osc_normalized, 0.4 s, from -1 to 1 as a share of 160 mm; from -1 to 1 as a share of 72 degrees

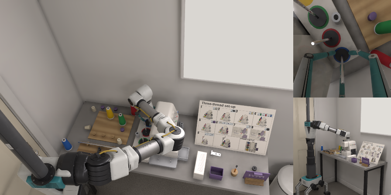R 577 -337 829, 2 0 -100, 94 34 2, 52, tips 0 -33 200, 28 16 200, -28 16 200. Base. Camera -418 -512 2281, 63 11 -77, 6 -99 -9

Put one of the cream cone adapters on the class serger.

[-0.009, 0.015, 0.501, 0.000, -0.002, 0.022, 0.65, 0.000, 0.039, -0.009, -0.045, -0.031, -0.012, 0.052, -0.025, -0.012, 0.000, 0.000, 0.000]
